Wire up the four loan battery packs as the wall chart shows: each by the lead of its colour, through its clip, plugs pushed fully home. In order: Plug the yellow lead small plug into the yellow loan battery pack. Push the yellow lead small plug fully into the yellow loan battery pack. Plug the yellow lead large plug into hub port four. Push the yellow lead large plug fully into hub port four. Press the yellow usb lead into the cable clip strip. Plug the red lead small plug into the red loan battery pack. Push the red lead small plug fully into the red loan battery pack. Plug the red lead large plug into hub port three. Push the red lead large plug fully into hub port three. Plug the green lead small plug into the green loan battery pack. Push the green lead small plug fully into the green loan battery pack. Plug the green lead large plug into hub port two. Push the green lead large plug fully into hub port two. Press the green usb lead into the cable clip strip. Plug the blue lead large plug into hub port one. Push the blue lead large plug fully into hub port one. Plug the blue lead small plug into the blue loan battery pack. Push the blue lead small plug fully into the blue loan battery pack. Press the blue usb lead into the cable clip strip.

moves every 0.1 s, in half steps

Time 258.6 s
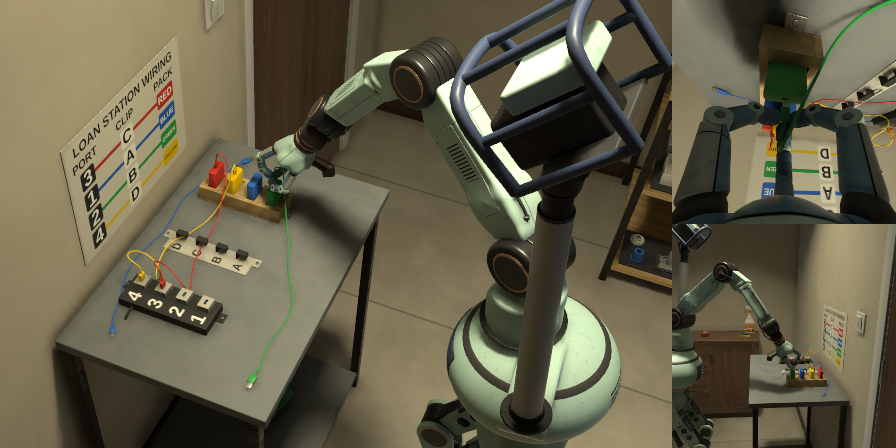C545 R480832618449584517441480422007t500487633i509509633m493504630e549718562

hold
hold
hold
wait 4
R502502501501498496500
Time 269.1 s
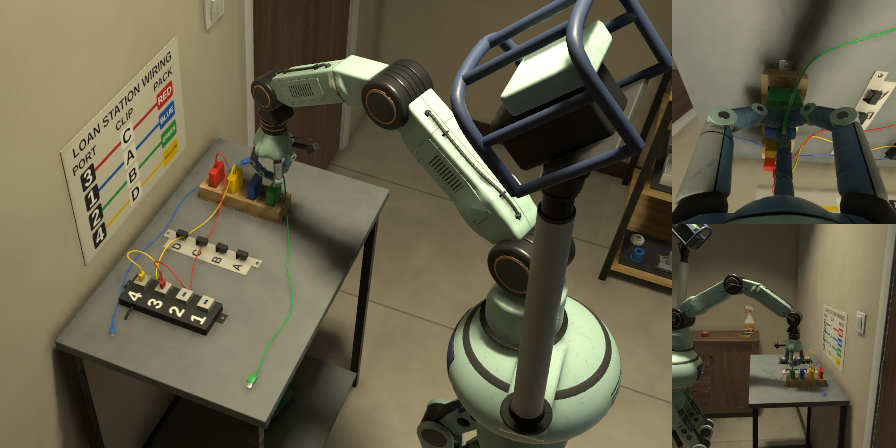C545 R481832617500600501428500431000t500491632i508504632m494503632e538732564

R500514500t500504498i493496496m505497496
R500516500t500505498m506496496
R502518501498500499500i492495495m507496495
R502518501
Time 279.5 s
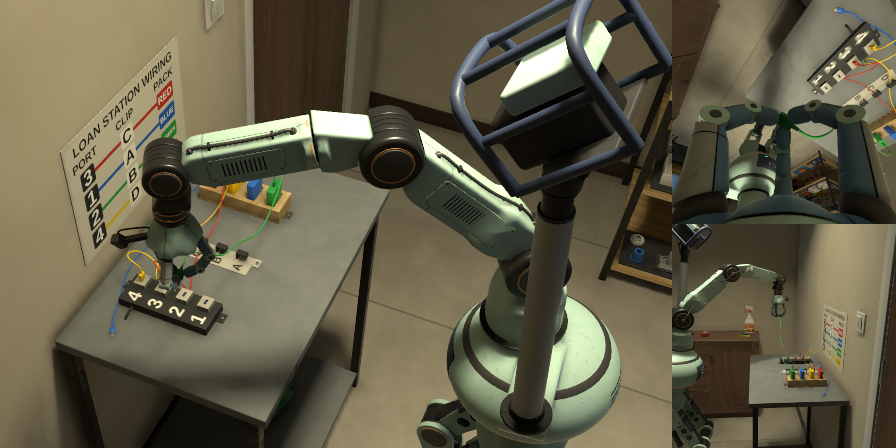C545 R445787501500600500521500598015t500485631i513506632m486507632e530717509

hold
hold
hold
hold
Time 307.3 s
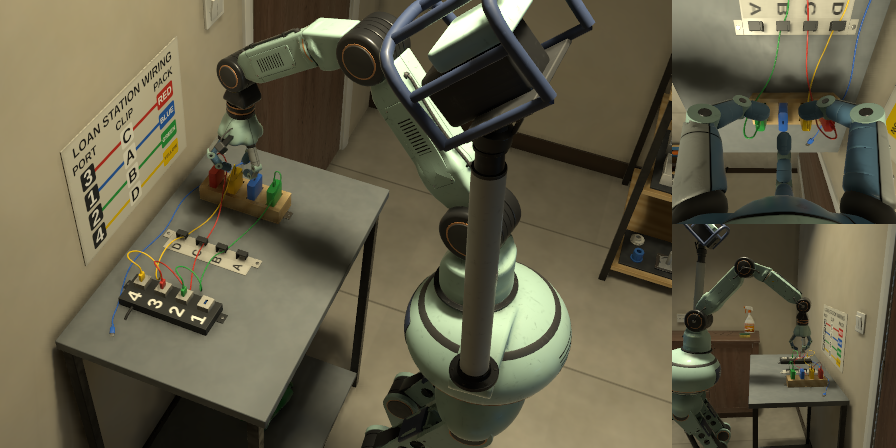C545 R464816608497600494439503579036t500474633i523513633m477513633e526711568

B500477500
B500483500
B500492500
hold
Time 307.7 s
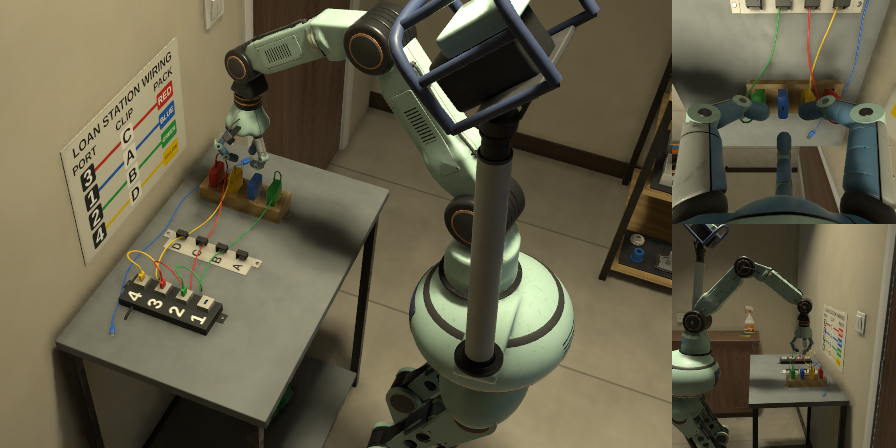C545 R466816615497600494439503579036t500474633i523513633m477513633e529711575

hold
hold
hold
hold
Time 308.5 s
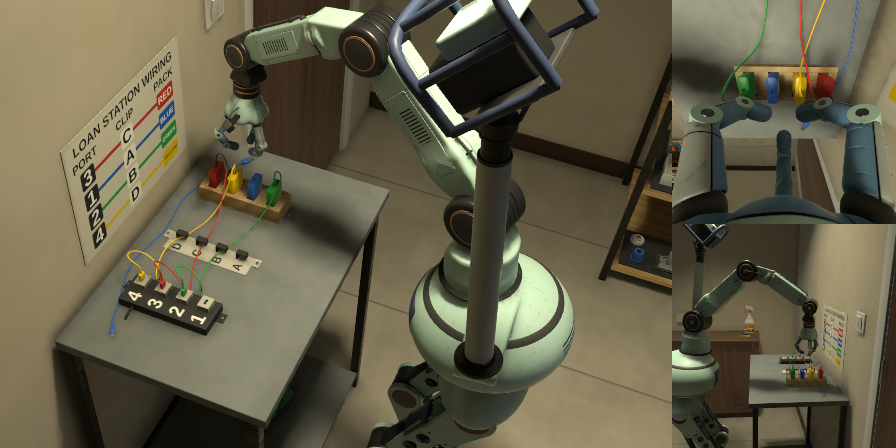C545 R465817628497600494437503577029t500478632i519511632m481511632e527715580

R490514598504468499500t500506497i492496496m508496496
R490518581507450498500t500499500i499499500m502499500
R490522562507442498500t500503499i495497498m505497498
R491522550505440498500t500499501i501500501m499500501
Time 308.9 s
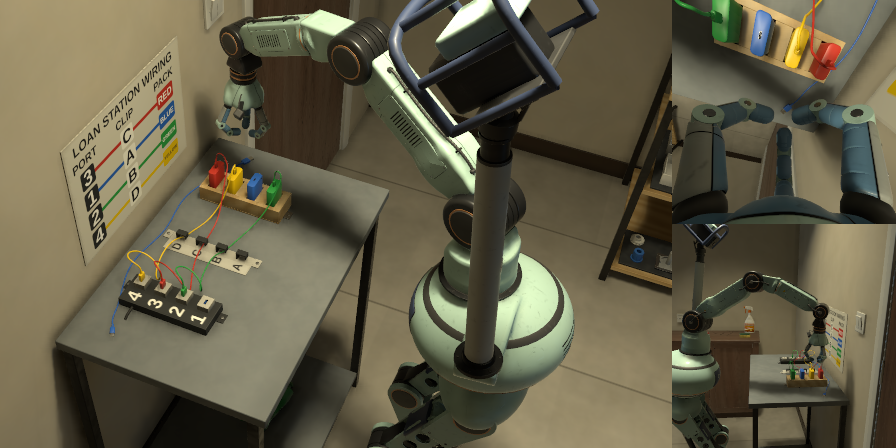C545 R463820644501600497413502549020t500480631i515509630m486508630e523727590

R492520540506440496500t500500501i502501502m497502502
R492520535506440496500t500499502
R494518530506446496500i503502502
R495518526504450495500
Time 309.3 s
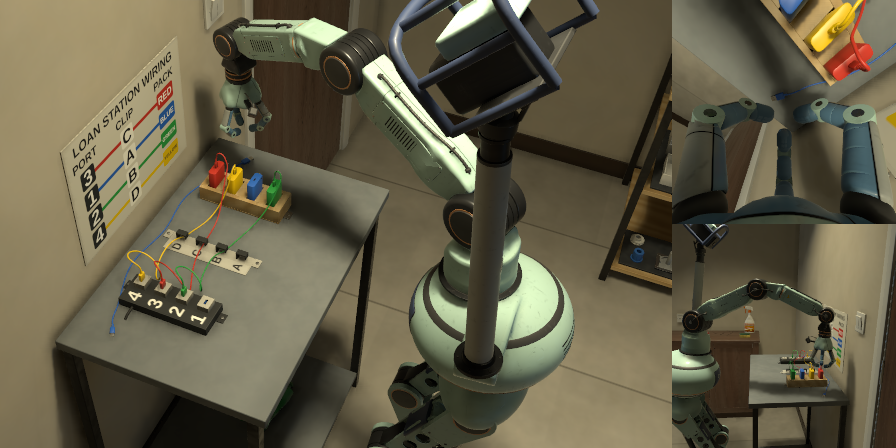C545 R461825652505600502400505508025t500479633i518510632m482511632e519736595

R494520521502452494500
R494522523502450494500
R492526527502446494500
R494532528503442492500
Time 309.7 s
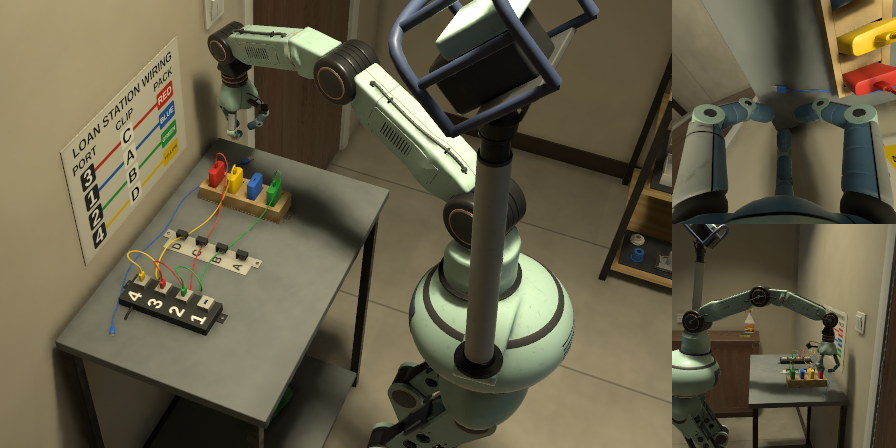C545 R460830657509599505405510469026t500479633i518511632m482511632e517744597

R494544528501440492500
R493554525501446492500
R495562520500462494500
R497562509501480498500
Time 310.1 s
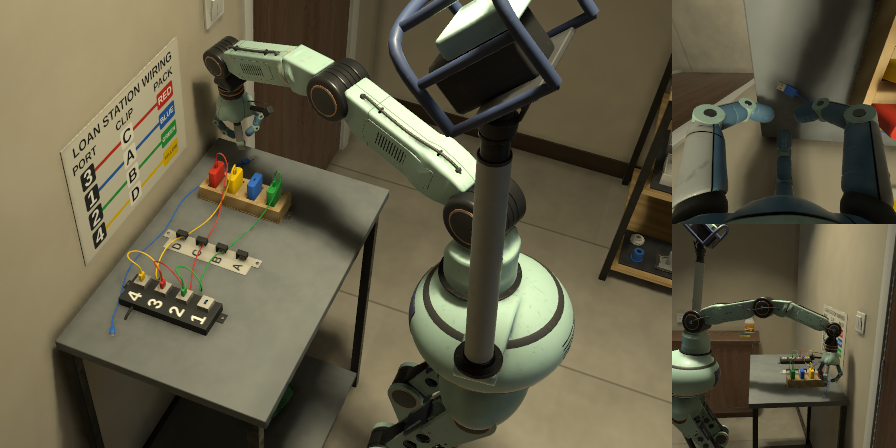C545 R459842662512599508422515439026t500479633i518511632m482511632e514757600

R499552504
R500538500
R501530498500500500500
R500526500
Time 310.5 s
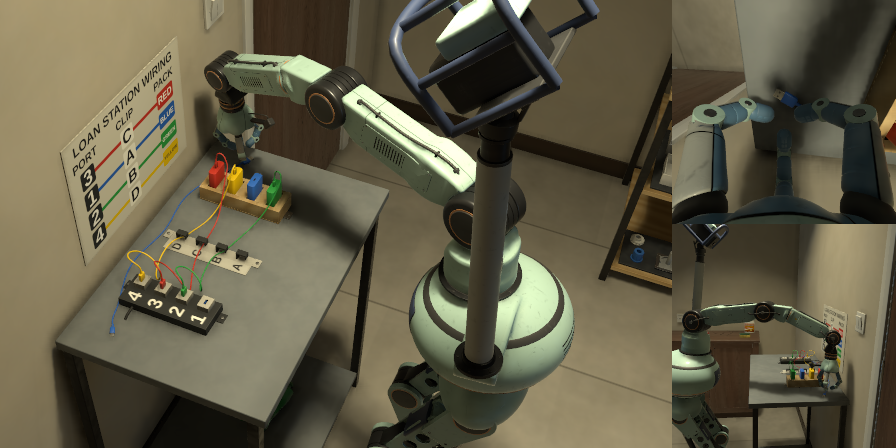C545 R459850662512599509423515438026t500479633i518511632m482511632e513762601

R500516500
R500508500
R500502500
hold
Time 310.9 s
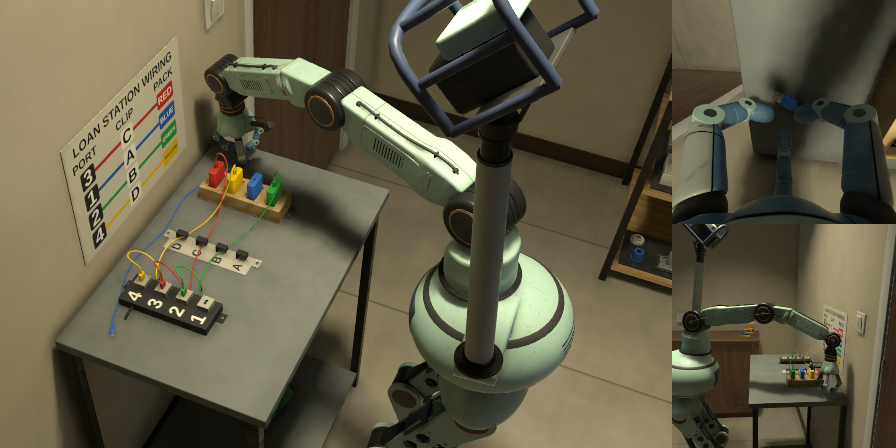C545 R459852662512599509423515438026t500479633i518511632m482511632e513764601

hold
R512512496500498500500
R522522491500494500500
R517522493
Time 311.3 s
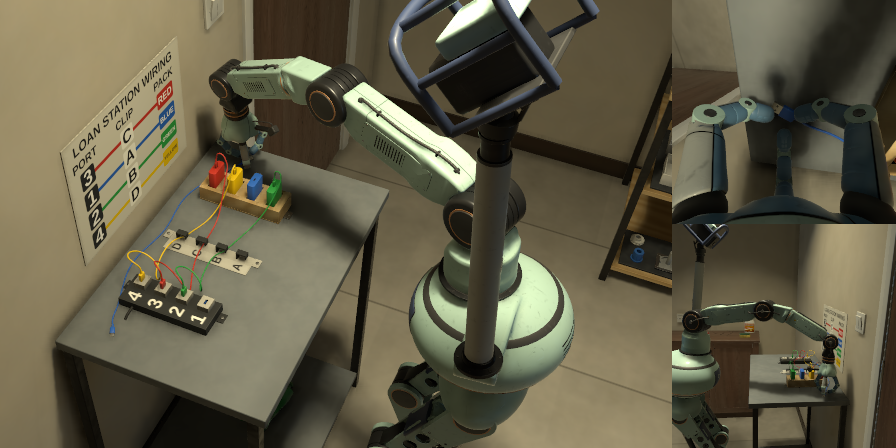C545 R462855661511599509425515436026t500479633i518511632m482511632e513761601

R507518498
R502516501
R499510502
R500504500
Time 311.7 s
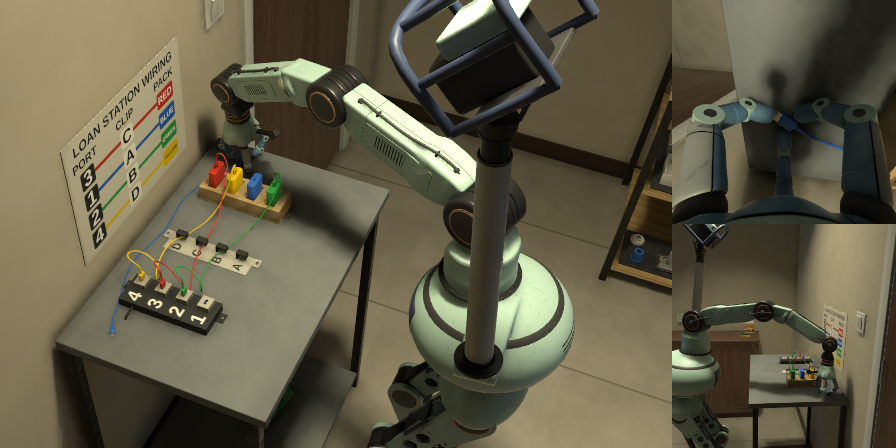C545 R462857661511599509425515436026t500480632i518511632m482511632e513762601

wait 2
R498504499
Rt500505500i496498500m504497500
hold
Ri496498500
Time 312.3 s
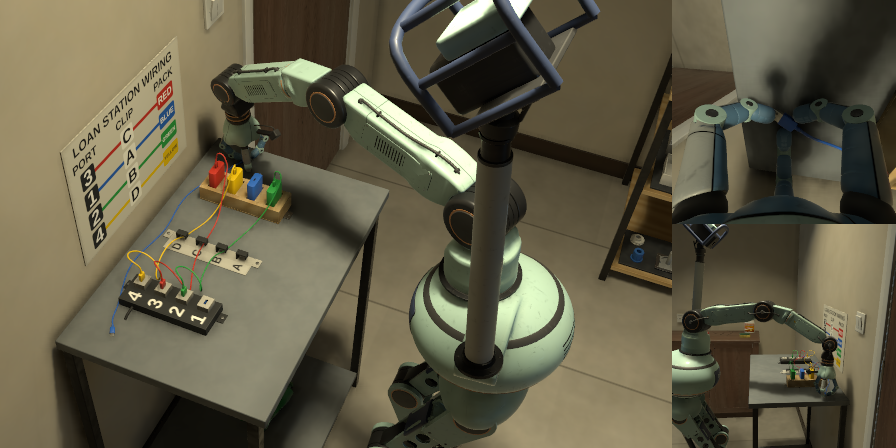C545 R462857662511599510425515436021t500482632i516509633m485509633e513762601

Rt500504500i496497500m504498500
Rm501500500
Rt500503501i500500499
Rt500499500i498499498m503499498
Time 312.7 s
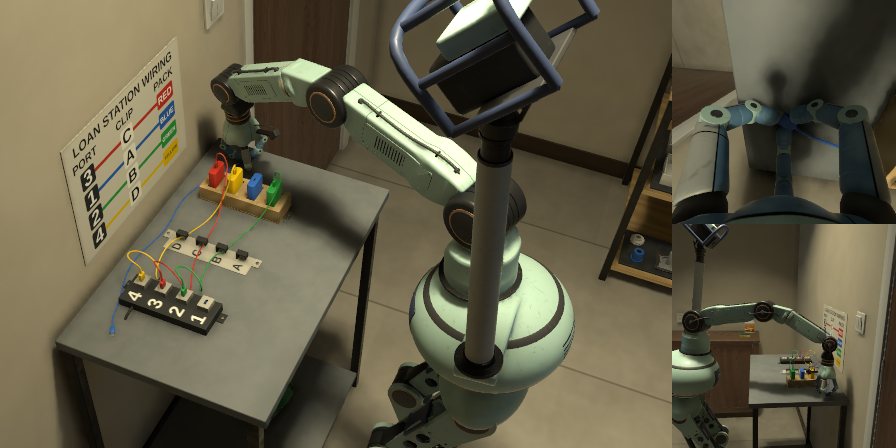C545 R462857661511599510425515436016t500485632i515508633m485508633e513762601

Rt500500499i496498497m505497497
Rt500499500
R500504500i495498498
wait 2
R493480489
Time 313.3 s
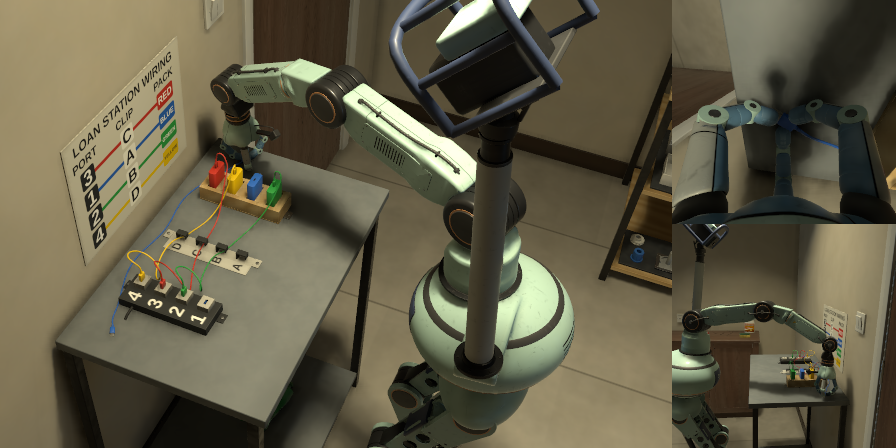C545 R462857661511599509425515436015t500484630i514507632m486507632e513762601

R484452479500502500500
R475424470499510504500t500501500
R469406461497518508500
R464398457495526509500
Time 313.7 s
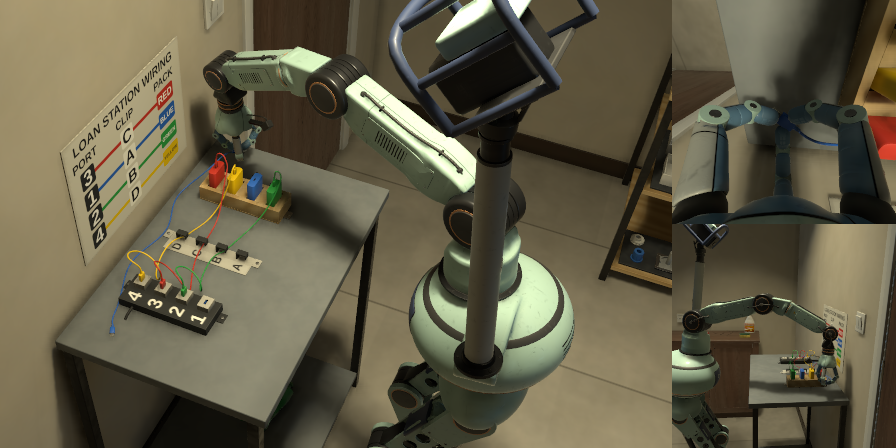C545 R457843655509599508420512441015t500485631i514506632m486506632e513751597

R463398455494534511500
R461406450492542510500
R459412443492546510500
R456426433495552507500
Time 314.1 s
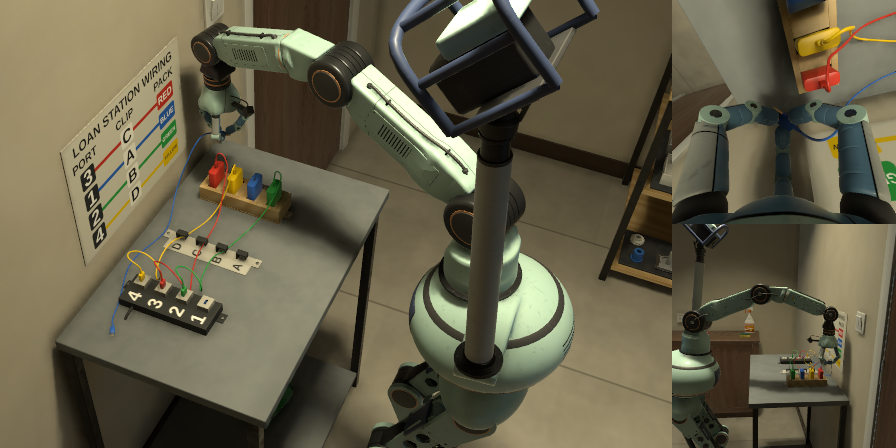C545 R448822644502600502406503467014t500485631i513506632m486506632e514740591

R455436422496558505500
R454450416497560503500
R456464414498562499500
R458478411499562497500
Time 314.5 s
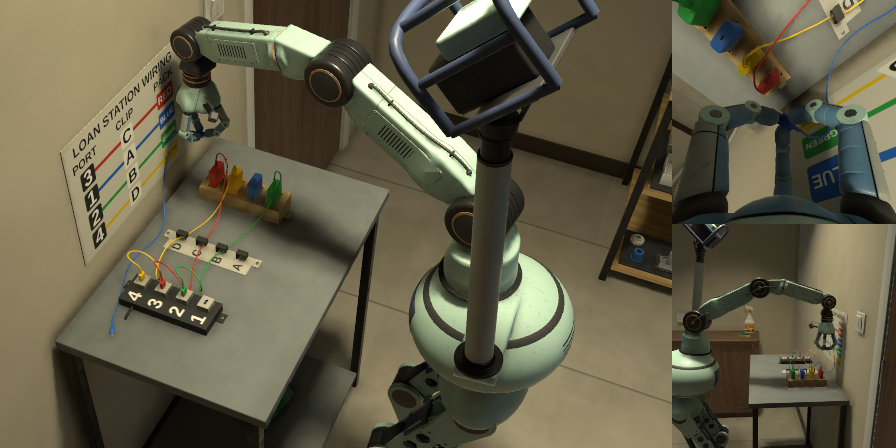C545 R439810626500600500401500512014t500485631i513506632m486506632e511734582

R457484406500562500500
R458494402500562500500
R460502399500564500500
R461512395500564500500
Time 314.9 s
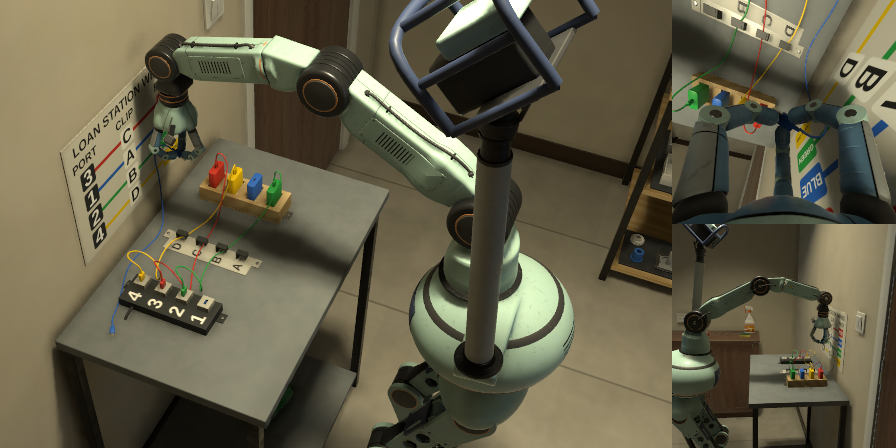C545 R431809608500600500414500551014t500485631i513506632m486506632e508732572

R466518394500562500500
R480522395500562500500
R498526399503562499500
R527530408504562499500
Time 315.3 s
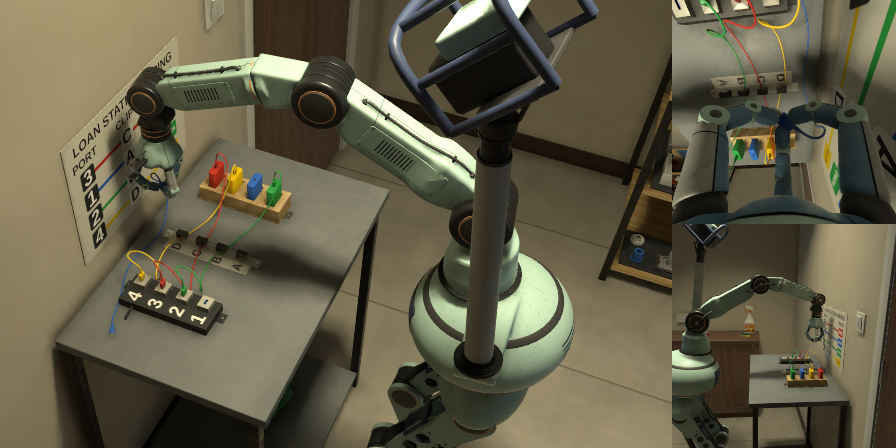C545 R425813585501600501446500584014t500485631i513506632m486506632e505730561

R552534413506562500500
R571534421509560499500
R579536428509556499500
R582538432509554499500
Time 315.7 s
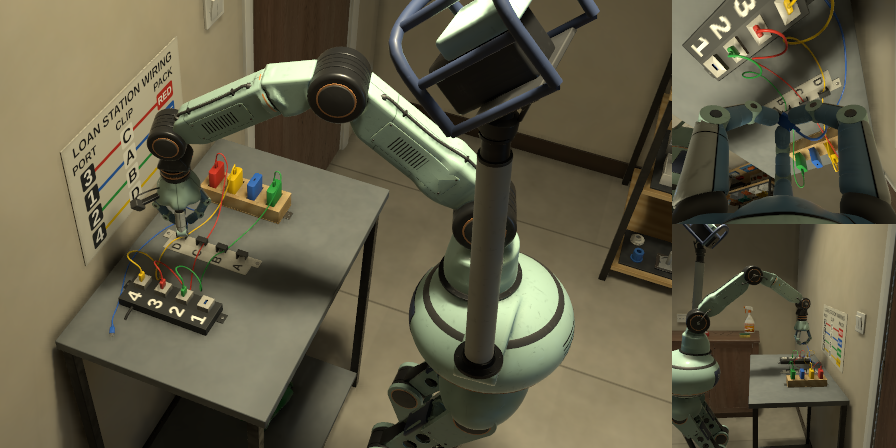C545 R437820567502600506489494599014t500485631i514506632m486506632e513718551

R582538432511554500500
R577546434510552501500
R568554439508546501500
R544550460504530499500
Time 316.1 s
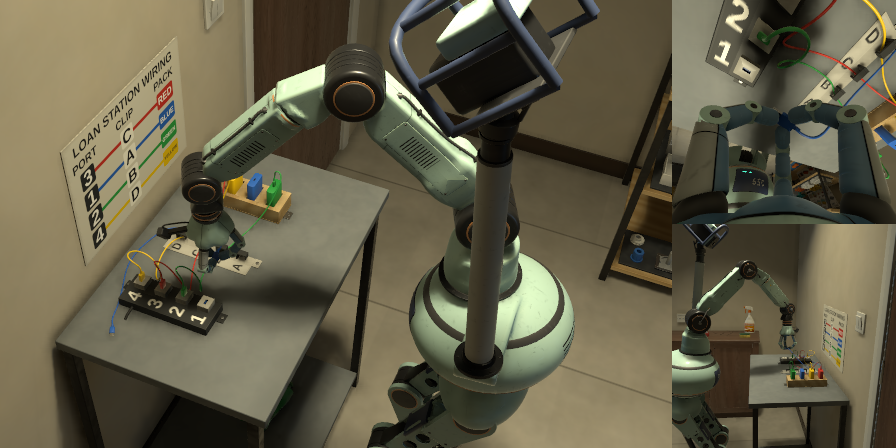C545 R454830552504599512527488595014t500485631i514506632m486506632e517713544

R518540479502514501500
R503534491
R500534494500502500500
R499530496
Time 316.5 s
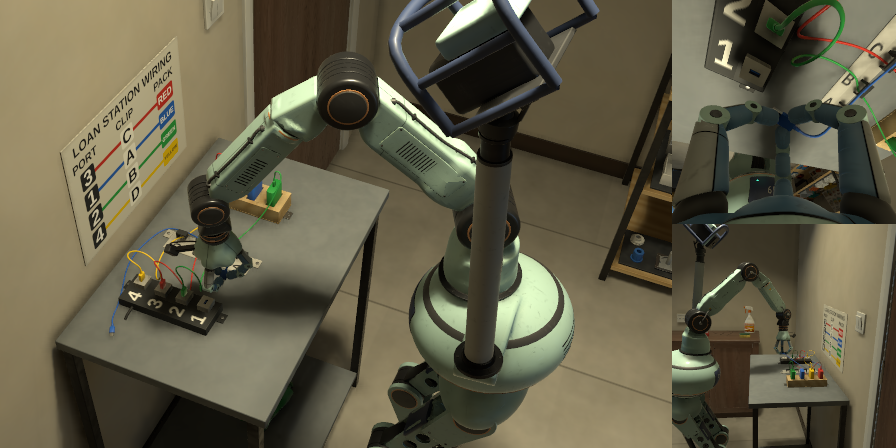C545 R458840547505599513537486592014t500485631i514506632m486506632e514716542

R499526497
R498516499
R500508500
R500504500
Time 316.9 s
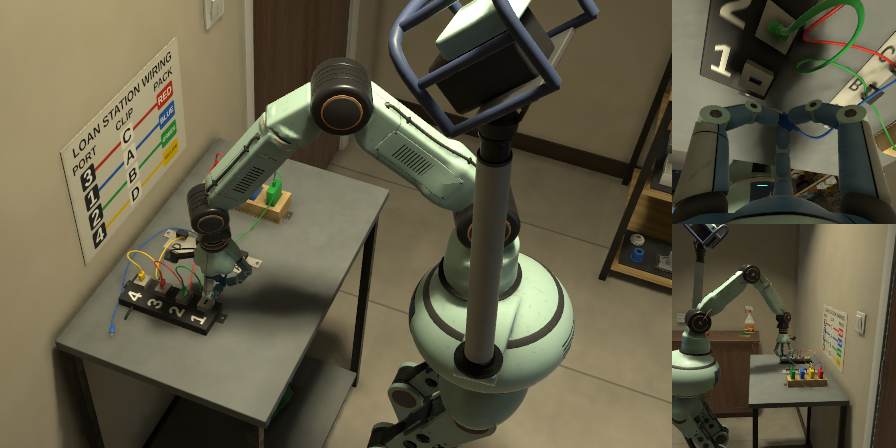C545 R458844547505599513537486592014t500485631i514506632m486506632e512718542

hold
R500500500
hold
hold
R487502500
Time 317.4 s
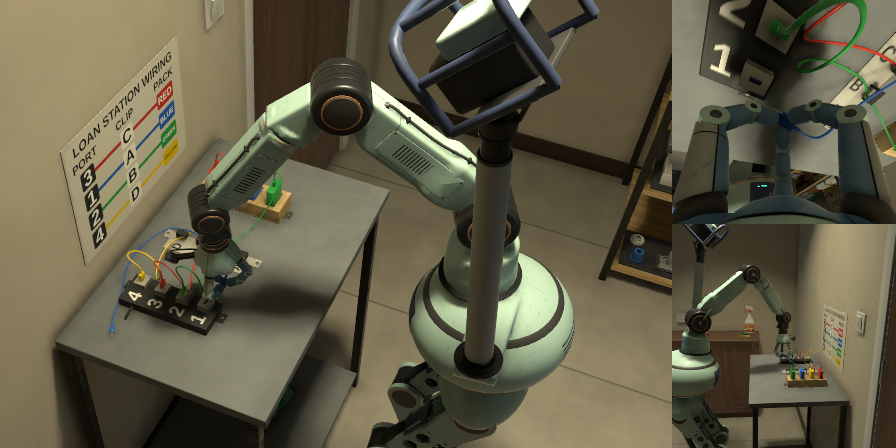C545 R457844547505599513537486592014t500485631i514506632m486506632e512718542

R477506498i497500498
R475514498t500499500m504500498
R479520499
R489520500
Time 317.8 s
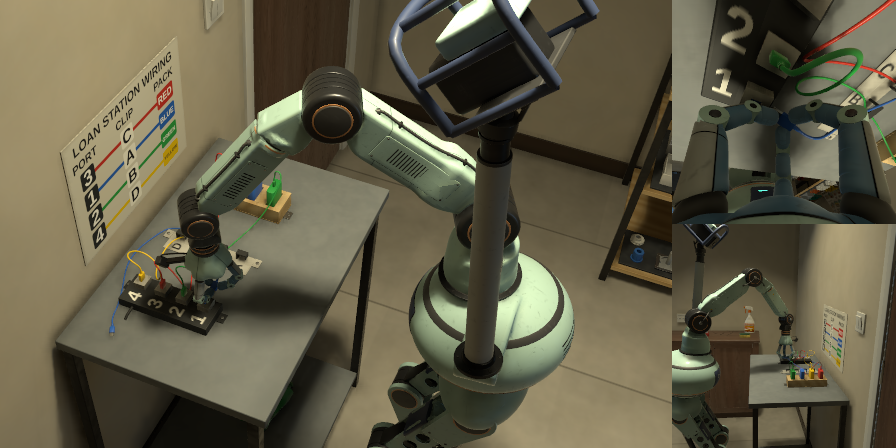C545 R453847546505599513537486592015t500484631i514506632m486506632e508722542

R496514501
hold
Ri497500499m503500499
Rt500500501
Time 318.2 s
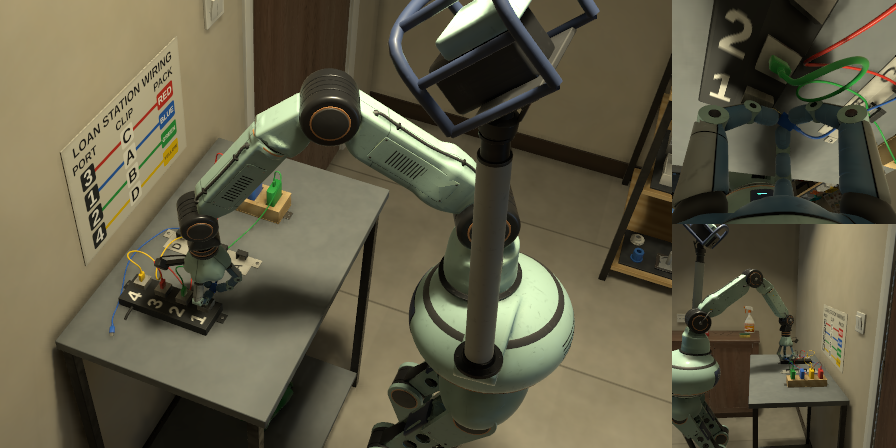C545 R452849546505599513537486592015t500484631i514507632m486506632e507723542

hold
hold
R502502501
R502504501
R500504500
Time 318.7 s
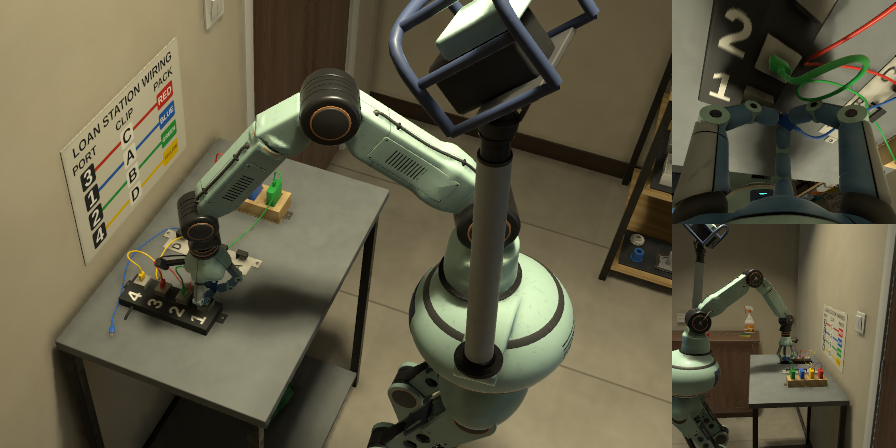C545 R452849546505599513537486592015t500485631i514507632m486507632e508723542

hold
hold
R499502497
R498500493
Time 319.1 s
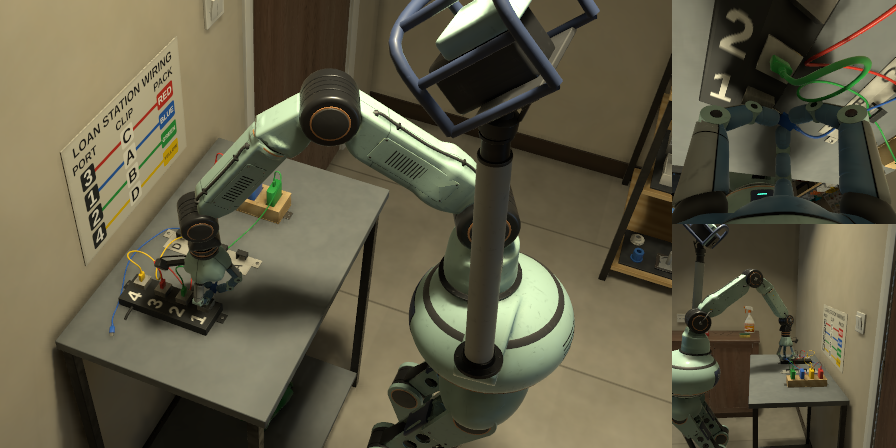C545 R452849546505599513537486592014t500486630i514507632m486507632e507723542

R498496493
R498494495503500499500t500499501i496499498m504499498
R498494495
R496494492503500499500i496499498
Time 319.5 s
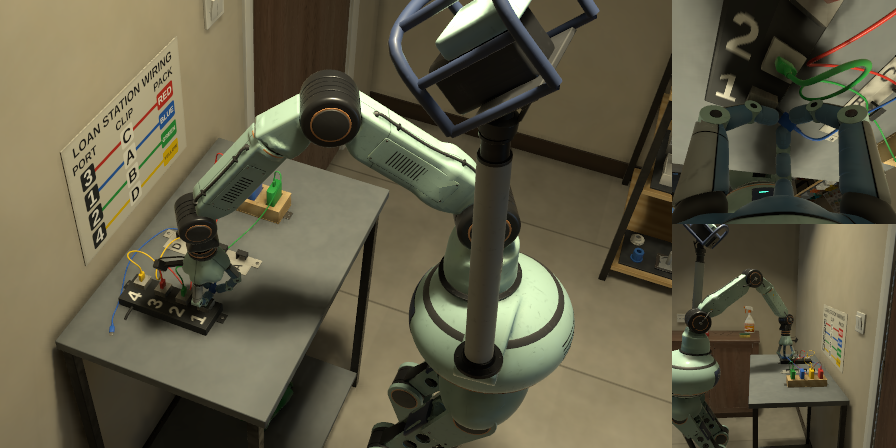C545 R452848545506599514537485592015t500485631i514507632m486507633e508723541

hold
R499498496
R500500500
R497498497
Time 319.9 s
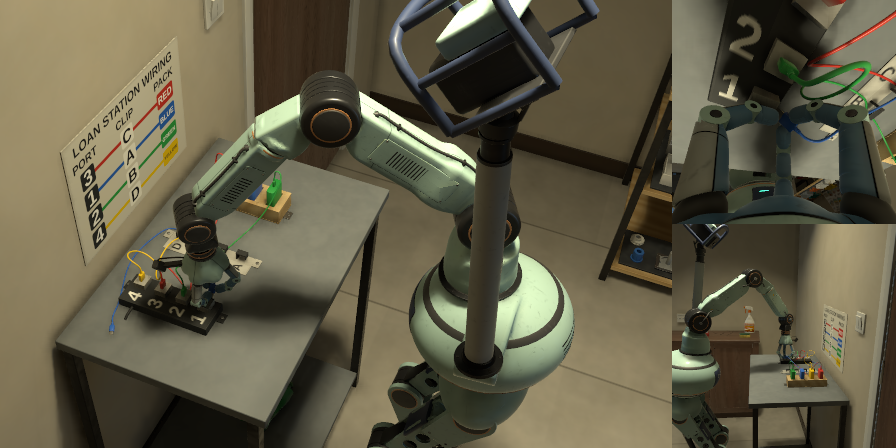C545 R452847545506599514537484591015t500485631i514507633m486507633e508723540

R495496490503500499500
R495494485504500499500
R495496485m504498498
R495498485503500499500
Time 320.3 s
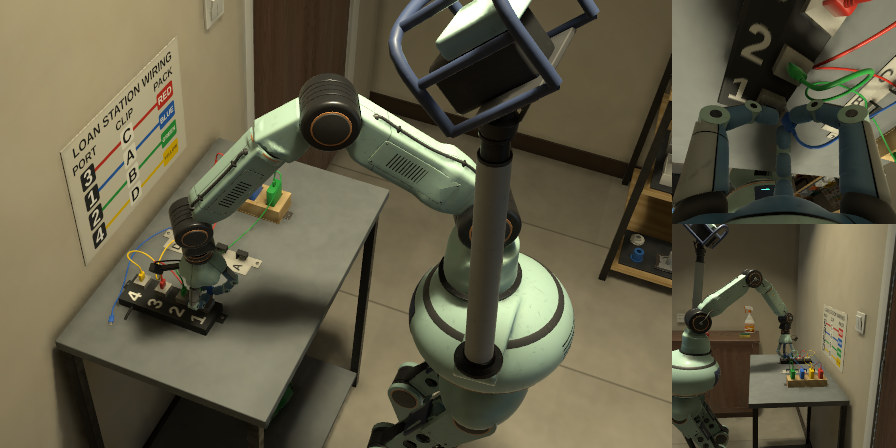C545 R451846542506598517537482591016t500485631i514507633m486507633e507724539

R496500488503500499500
R496494492
R499484497500498500500
R501482498500478500500
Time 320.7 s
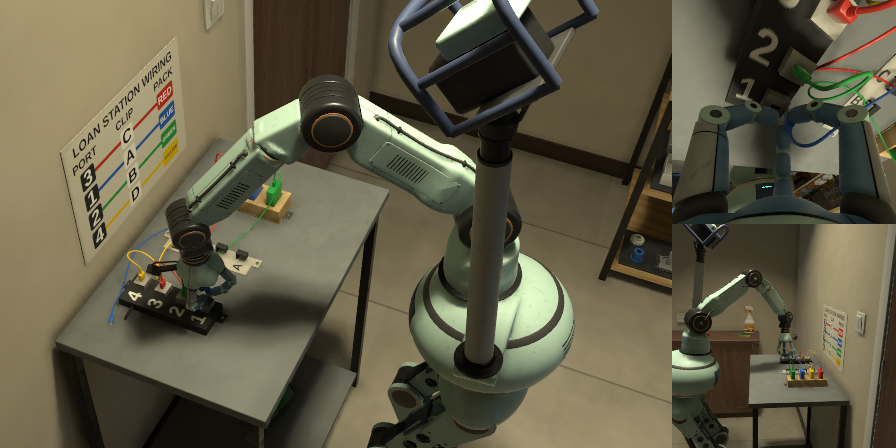C545 R450845541507598518537481591016t500485631i514507633m486507633e508723537

R503486497500448500500
R502490494500422500500
R503494492500408500500
R503496492500402500500
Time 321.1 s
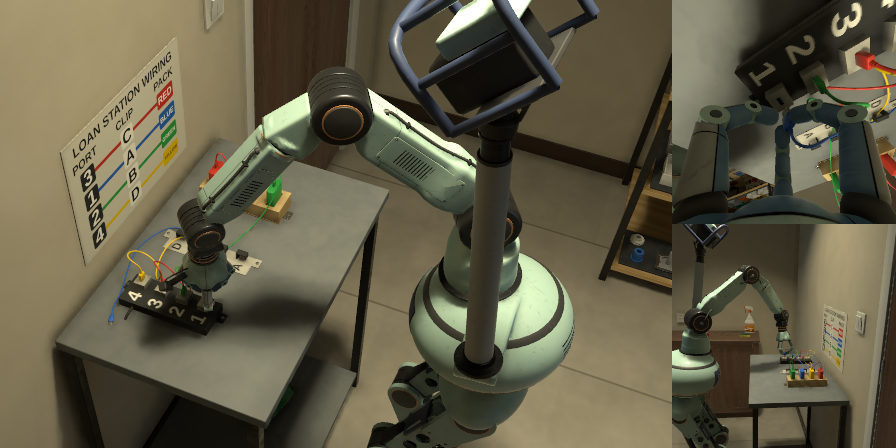C545 R450842539495598518476481595015t500485632i514507633m486506633e511719537

R502498494500402500500
R501500498500404500500
R500500500500406500500
R499500502498424499500
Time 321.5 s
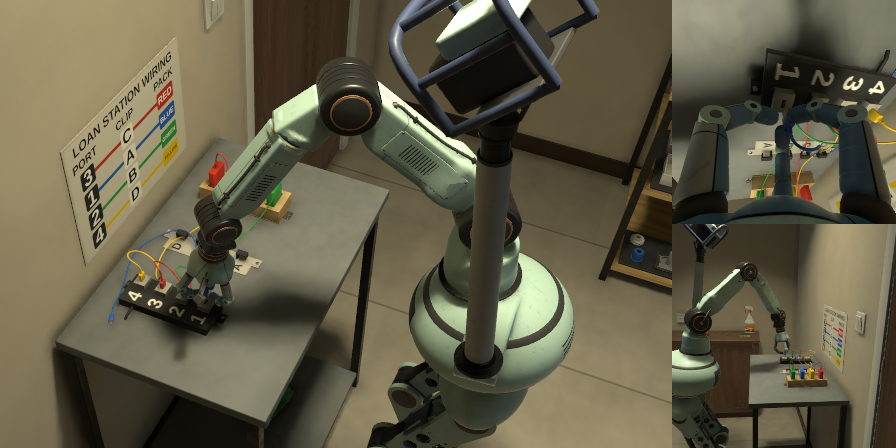C545 R450842538484598511420481557015t500485632i514507633m486506633e515715538

R501500503498442499500
R501500503500464500500
R500500500500484500500
R500500500500494500500
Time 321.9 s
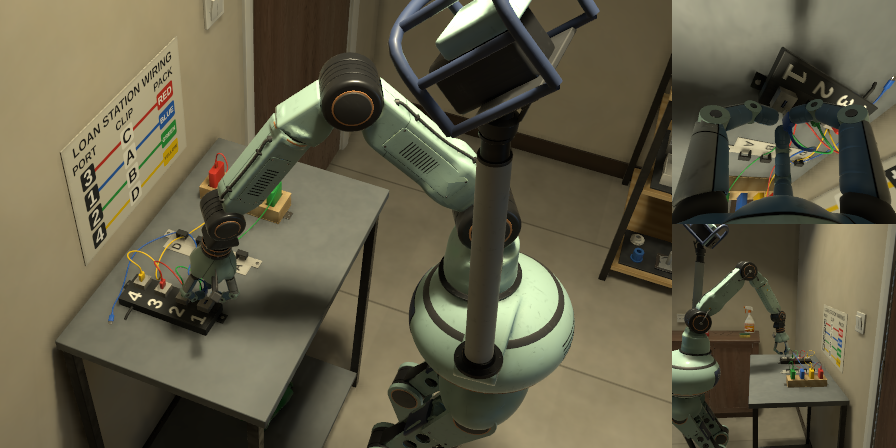C545 R450842539482598507409481537015t500485632i514507633m486506633e516714540

hold
hold
R499504497502498494500
R500508494501494490500
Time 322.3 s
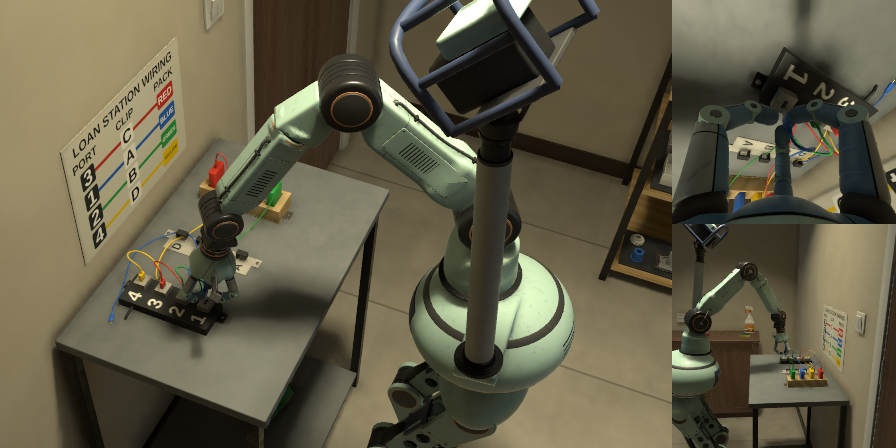C545 R450843539485598508408483535015t500485632i514507633m486506633e515714540

R502508494501496492500
R501506498
hold
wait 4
R501502498
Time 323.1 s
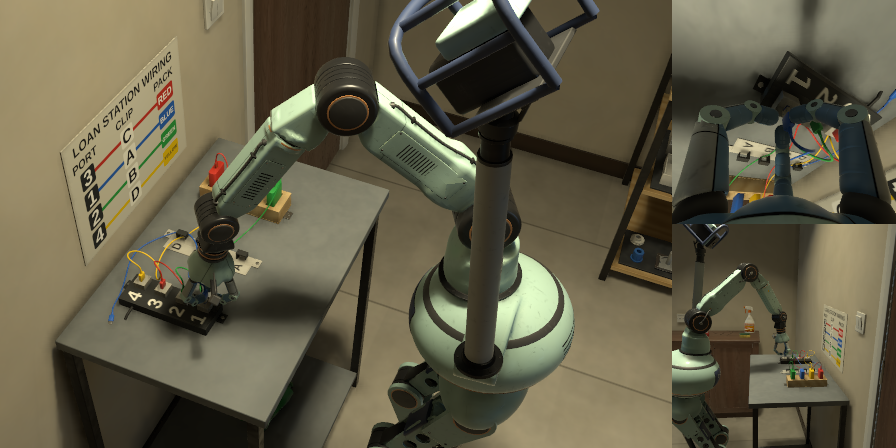C545 R451844538487599508407485534015t500485632i514507633m486506633e514716539

R501504498
R500506500
hold
R500504500
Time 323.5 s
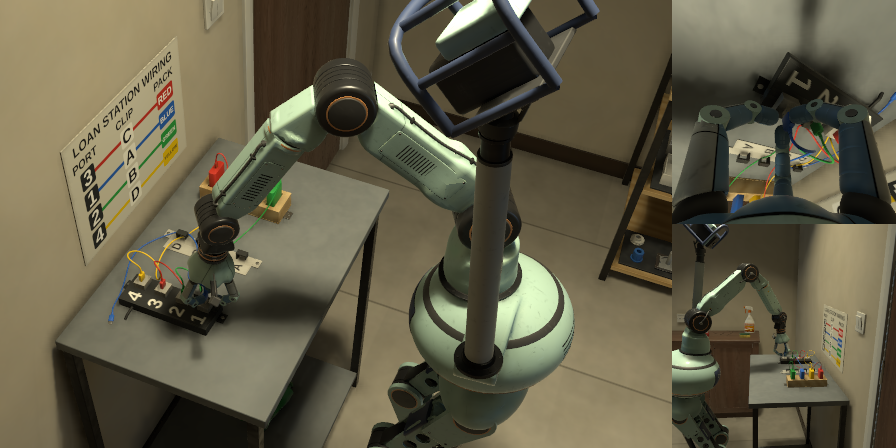C545 R451844538487599508407485534015t500485632i514507633m486506633e513716539

R500504500
R500504500
R500504500
R500504500
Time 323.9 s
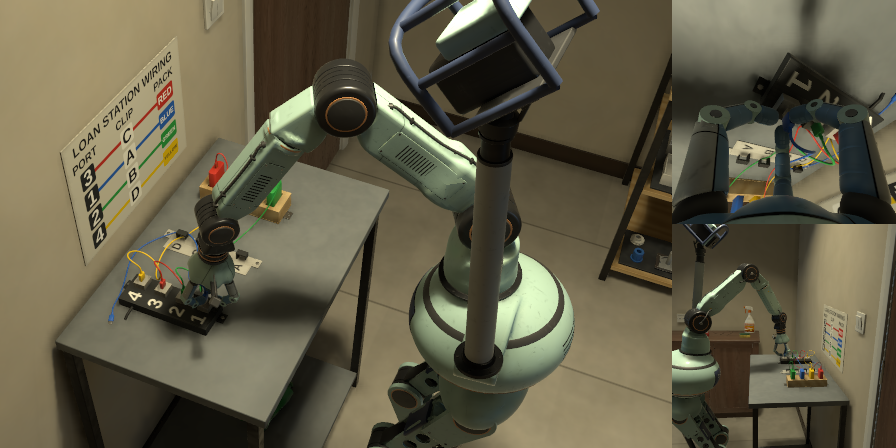C545 R451845538487599508407485534015t500485632i514507632m486506633e513717539

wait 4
Rm504500498
Rt500498500i499501499m501502499
Rt500496501i502502500m498503500
Ri503503500m498504500
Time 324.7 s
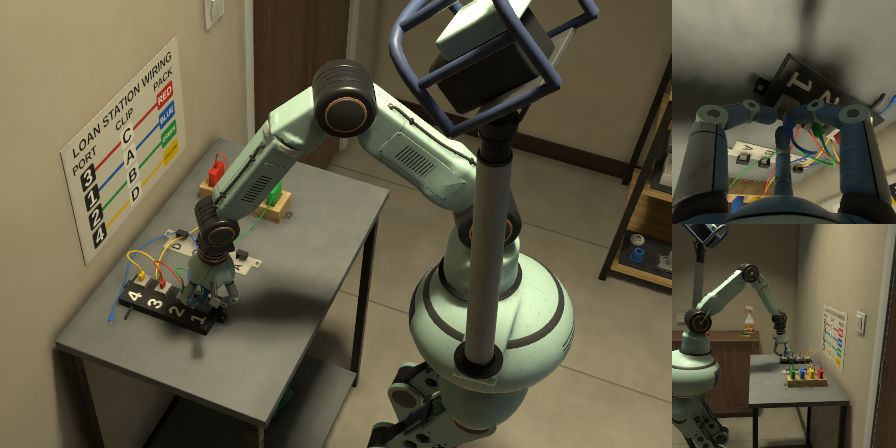C545 R451845538487599508407485534017t500483632i515507632m485507632e513717539

Ri503503501m497503501
Rm498502500
Ri500501500m499501500
hold
R499496502498500495500
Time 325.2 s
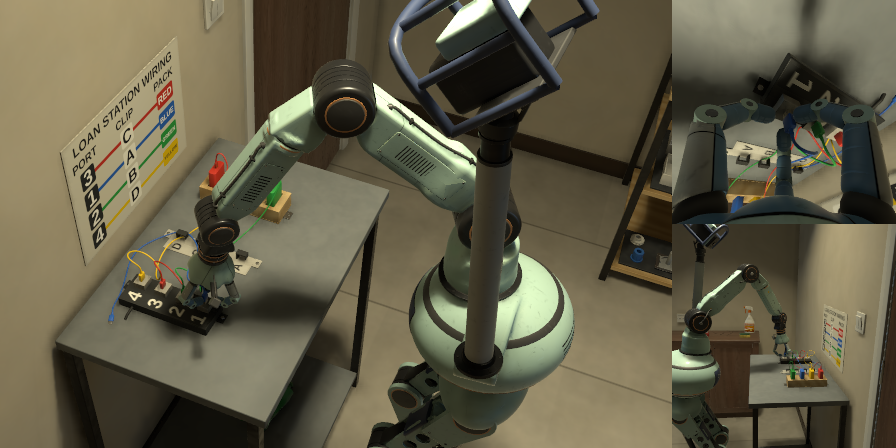C545 R451845538487599508407485534024t500481632i517510633m483510633e513717539

R494488504493502489500
R492482506490504486500
R492482504489504483500
R495486502492504487500
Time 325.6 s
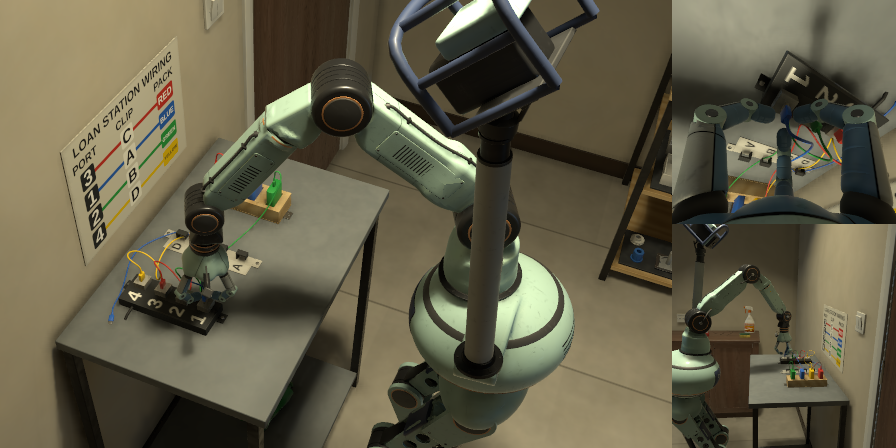C545 R449842539497600502407496537024t500481632i517510632m483510633e512718542

R497494501496502492500
hold
hold
Rt500505500i496497500m504497500
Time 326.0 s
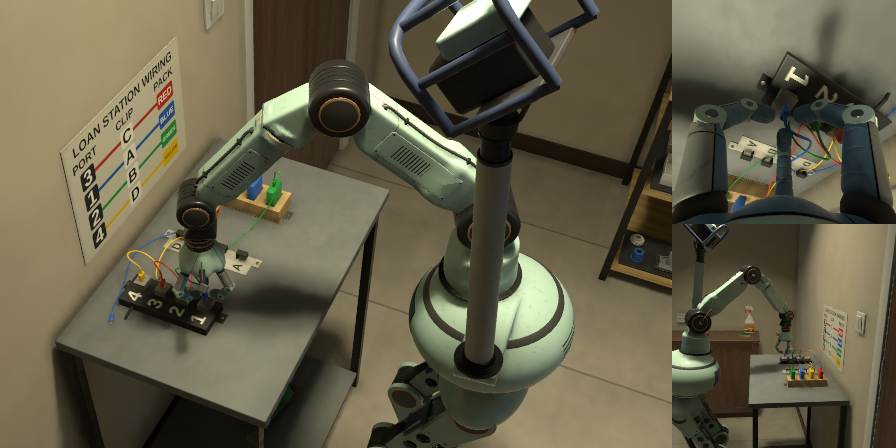C545 R449841539500600500407500537023t500481633i517510632m483510633e511719542

hold
Rt500505500i496497500m504497500
Rt500504500i496497500m505498500
Rt500504500i496497500m505498500
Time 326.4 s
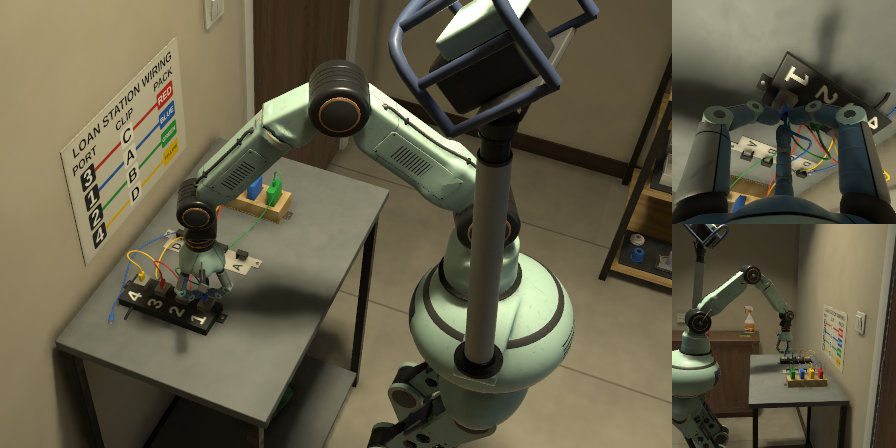C545 R449841539500600500407500538011t500487633i512507633m488507633e511719542

Rt500504500i496498500m505498500
Rt500502499i496498498m503498498
Rt500499500i499500500m501499500
Rt500503498i495497497m505497497
